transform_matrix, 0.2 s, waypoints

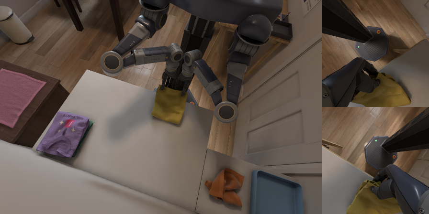R 233 -77 852, 73 1 -68, -68 -1 -73, 2, tips 15 39 124, 21 56 126, 3 57 125, -13 51 122, -27 53 109. L 224 46 852, 73 5 -68, 68 5 73, 3, tips 16 -39 123, 21 -56 125, 4 -57 125, -13 -52 122, -28 -53 109. Base. Camera 696 38 1615, -41 -9 -91, -37 92 7
right matrix: 0.016 -0.685 0.729 0.233 -1.000 -0.011 0.012 -0.077 0.000 -0.729 -0.685 0.852; gripper: 0.002; thumb: 0.015 0.039 0.124; index: 0.021 0.056 0.126; middle: 0.003 0.057 0.125; ring: -0.013 0.051 0.122; little: -0.027 0.053 0.109
left matrix: -0.069 0.680 0.730 0.224 0.998 0.046 0.051 0.046 0.001 0.732 -0.682 0.852; gripper: 0.003; thumb: 0.016 -0.039 0.123; index: 0.021 -0.056 0.125; middle: 0.004 -0.057 0.125; ring: -0.013 -0.052 0.122; little: -0.028 -0.053 0.109
base: 0.000 0.000 0.000

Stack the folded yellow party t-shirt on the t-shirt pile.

right matrix: 0.018 -0.743 0.669 0.243 -1.000 -0.013 0.012 -0.076 0.000 -0.669 -0.743 0.876; gripper: 0.000; thumb: 0.016 0.053 0.118; index: 0.020 0.047 0.122; middle: 0.004 0.052 0.123; ring: -0.013 0.052 0.122; little: -0.027 0.052 0.109
left matrix: -0.067 0.740 0.669 0.233 0.998 0.052 0.042 0.046 -0.004 0.671 -0.742 0.876; gripper: 0.000; thumb: 0.016 -0.053 0.118; index: 0.020 -0.046 0.122; middle: 0.004 -0.054 0.123; ring: -0.013 -0.051 0.122; little: -0.028 -0.054 0.109
